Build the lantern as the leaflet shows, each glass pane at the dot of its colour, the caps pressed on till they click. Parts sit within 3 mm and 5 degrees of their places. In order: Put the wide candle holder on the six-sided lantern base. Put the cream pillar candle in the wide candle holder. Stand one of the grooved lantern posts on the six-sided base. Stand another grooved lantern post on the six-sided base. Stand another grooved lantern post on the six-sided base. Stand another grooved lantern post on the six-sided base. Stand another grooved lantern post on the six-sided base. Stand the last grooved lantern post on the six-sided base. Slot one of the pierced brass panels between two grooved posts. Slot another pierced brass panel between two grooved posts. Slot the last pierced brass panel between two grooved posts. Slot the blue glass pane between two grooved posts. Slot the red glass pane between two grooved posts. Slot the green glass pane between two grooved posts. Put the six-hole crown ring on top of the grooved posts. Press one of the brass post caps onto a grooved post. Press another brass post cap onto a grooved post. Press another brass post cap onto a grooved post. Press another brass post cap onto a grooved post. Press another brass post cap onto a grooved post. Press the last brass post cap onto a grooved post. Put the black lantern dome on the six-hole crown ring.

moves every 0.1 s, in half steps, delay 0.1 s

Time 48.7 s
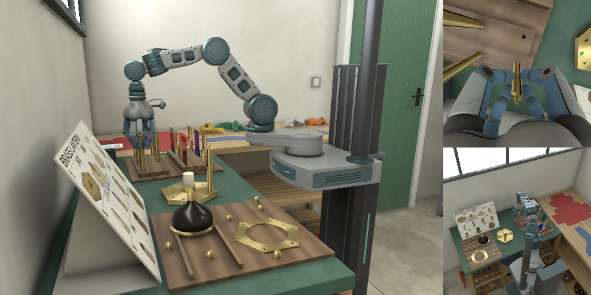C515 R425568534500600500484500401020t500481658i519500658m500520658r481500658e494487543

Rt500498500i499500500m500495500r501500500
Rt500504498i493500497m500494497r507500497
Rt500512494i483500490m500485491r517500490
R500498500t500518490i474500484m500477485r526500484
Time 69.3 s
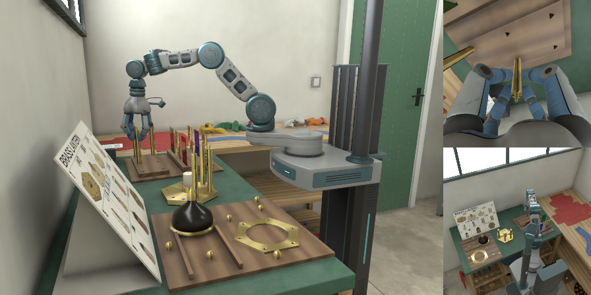C515 R415567560491600501431495428028t500477657i523500658m500523657r477500658e491490553

Rt500505500i494500500m500494501r506500500
Rt500505500i494500500m500494500r506500500
R500500500t500504497i495500497m500494496r505500497
Rt500510495i488500493m500487492r512500493
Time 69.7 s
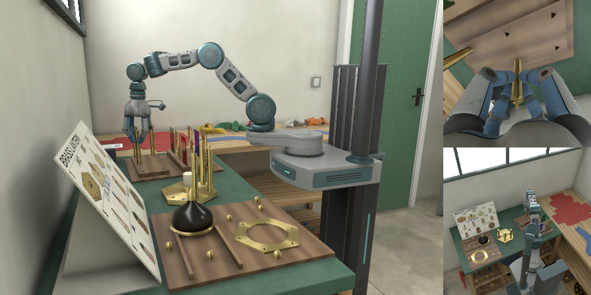C515 R415568560491600501431495428016t500483658i518500658m500517659r483500658e491490553

Rt500513493i483500490m500482489r517500490
R500496500t500514492i481500489m500480488r518500489
R500486500t500516491i478500487m500477486r522500487
R501474498t500516491i477500486m500476485r523500486
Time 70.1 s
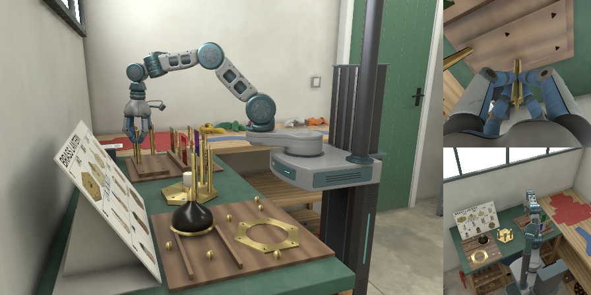C515 R415568560491600501431495428012t500485657i516500657m500516657r485500657e491490553

R501470496t500517490i476500485m500474484r524500485
R505470491500498500500i475500485
R515474474m500474483
R527478452t500518490i475500484m500473483r525500484
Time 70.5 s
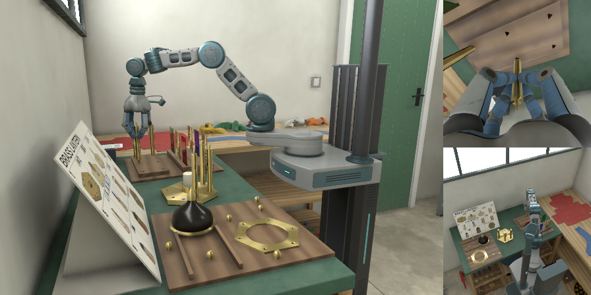C515 R416562559491600501431495427012t500485657i516500657m500516657r485500656e493488552

R539480429500498500500
R548480415
R553482408499500497500
R554486406499502497500
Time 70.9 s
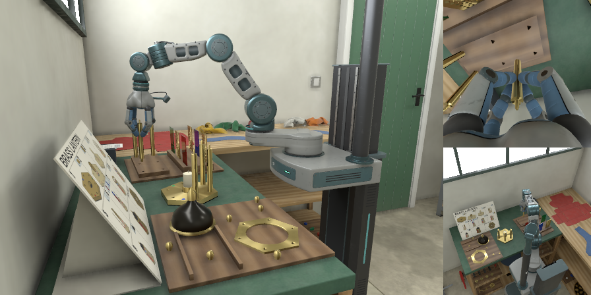C515 R424558543491600501432495427012t500485657i516500657m500516657r485500656e502481544

R554494404499502497500e536480468
R554500404501504498500e534484469
R554506406501504498500
R552508406499502497500
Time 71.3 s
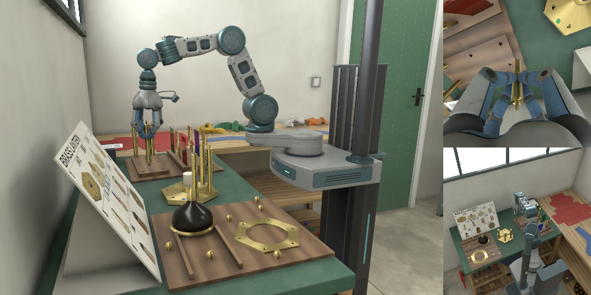C515 R434558525492600501431495428012t500485657i516500657m500516657r485500656e508478539

R552508404499502497500
R554506404
R554506404
R552506404
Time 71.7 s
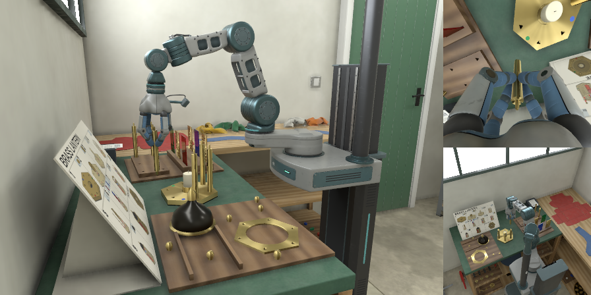C515 R445560505493600501429496429012t500485657i516500657m500516657r485500656e514476531

R552506406501498498500
R551508408501496498500
R547510419499494497500
R537512437498494499500
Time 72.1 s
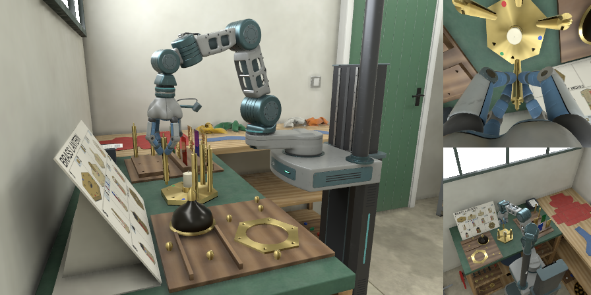C515 R458562482493600501431497428012t500485657i516500657m500516657r485500656e518475520

R522512461
R510510482500498500500
R502506494
hold
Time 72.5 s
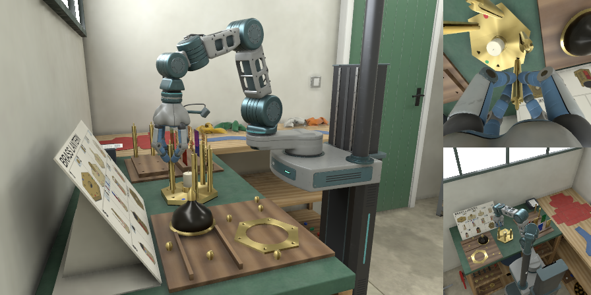C515 R462564475494600501432496427012t500485657i516500657m500516657r485500656e519475517

hold
hold
R501500503
R501506503499498502500
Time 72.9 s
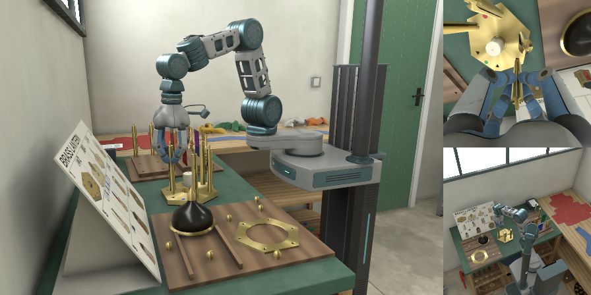C515 R462565475494600501432496426012t500485657i516500657m500516657r485500656e518476517

R501508503
R502510501
R500510500
R500510500
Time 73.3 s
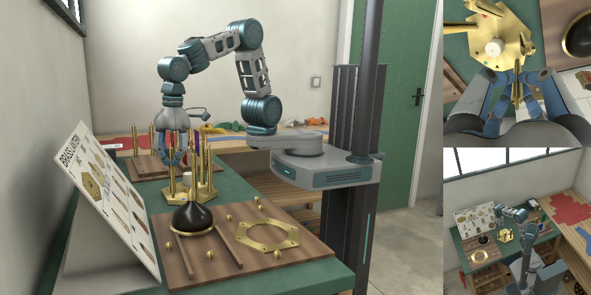C515 R462567475493600501433496426012t500485657i516500657m500516657r485500656e519476517

R500510500
R502510501
R502510501
R500510500
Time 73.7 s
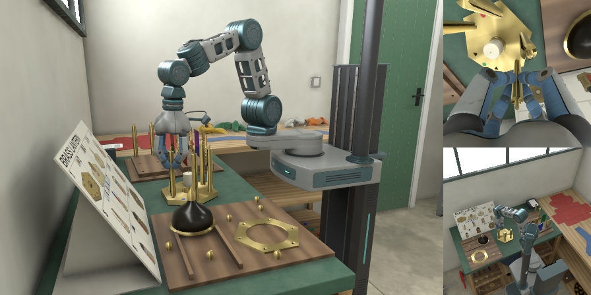C515 R462570475493600501433496426012t500485657i516500657m500516657r485500656e518476517

R500510500
R500510500
R500510500
R500498500500500500500t500517490i474500484m499473482
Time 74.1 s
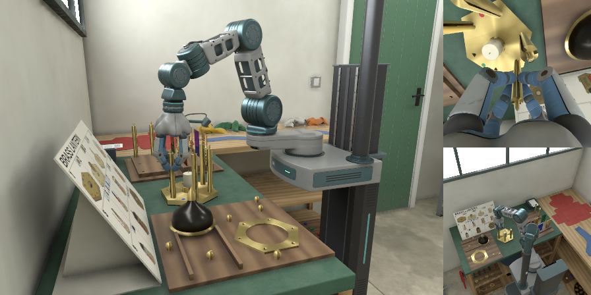C515 R462571475492600500433495426011t500485657i515500656m500516657r485500656e517476517

hold
hold
hold
hold
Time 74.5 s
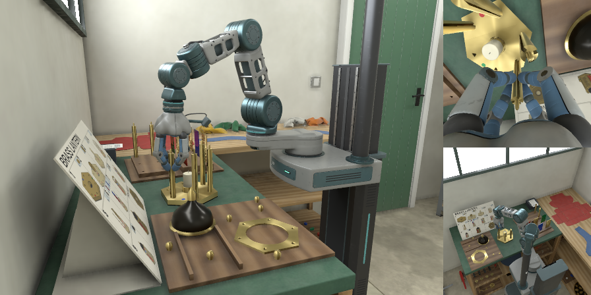C515 R462571475493600500433495426012t500485657i516500656m500516657r485500656e518476517

hold
R500500500t500511494i484500491m499483490r516500491
Rt500502499i497500499m500497499r503500499
Rt500498500i502500500m500502500r498500500
Rt500496500i504500500m500504500r496500500
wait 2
Rt500499500
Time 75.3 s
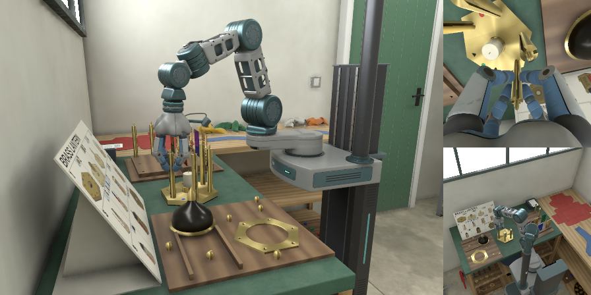C515 R462571475493600500433495426020t500481657i520500657m500520657r481500657e518476517

Rt500498500m500501500r499500500
R499496502t500496500i503500500m500503500r497500500
R499484502i503500501r497500501
R500468500r497500501
R500448500
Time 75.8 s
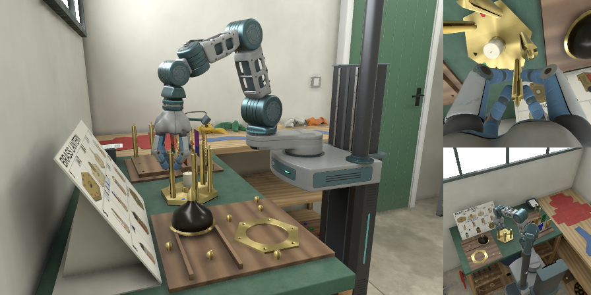C515 R462568475493600500433495426027t500477657i522500657m500522657r478500657e518476517

R499438502i501500500
R499436504
R495438513
R490444530
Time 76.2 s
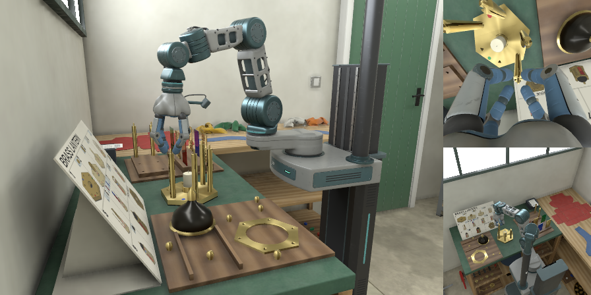C515 R462556476492600500433495426027t500477657i523500657m500523657r477500657e521474519

R481450555
R473460577
R468468593500502500500
R465476600
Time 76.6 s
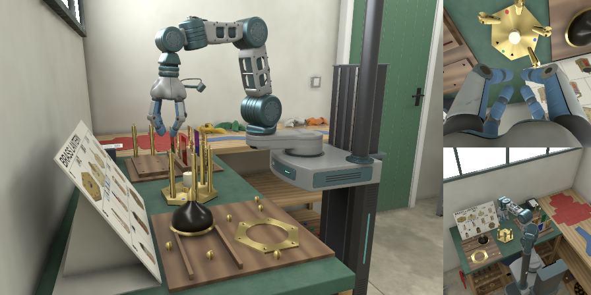C515 R457546489492600500433495426027t500477657i523500657m500523657r477500657e523473525

R467480603
R464486604
R464492604502500501500
R464498604
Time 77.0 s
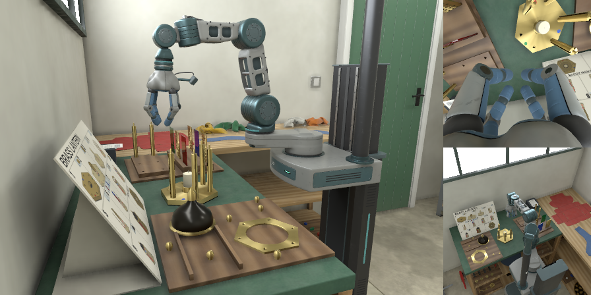C515 R450542511492600500433495426027t500477657i523500657m500523657r477500658e523473535

R464500604502498501500
R462502603
R464506604502498501500
R464506604502496501500
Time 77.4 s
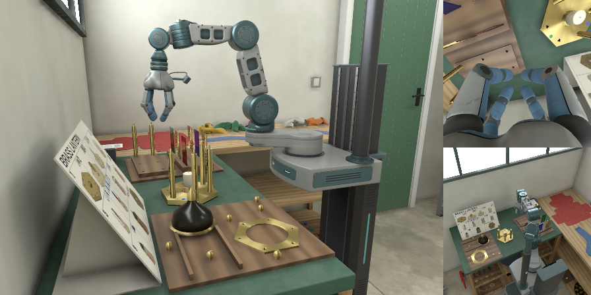C515 R442542533492600501434495425027t500477657i523500657m500523657r477500658e519474542

R465508602
R465510602502498501500
R464510604502498501500
R466510605502498501500
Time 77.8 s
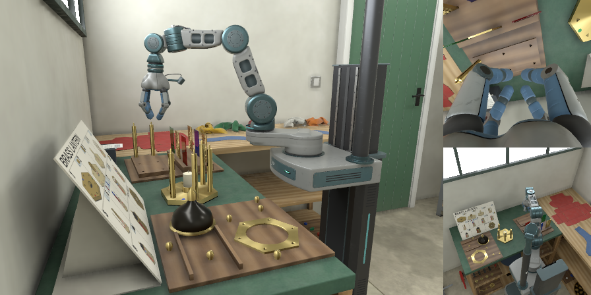C515 R435544555493600502435496424027t500477657i523500657m500523657r477500658e513476550

R466512605501498503500
R465514602501498503500
R466514598
R470516593
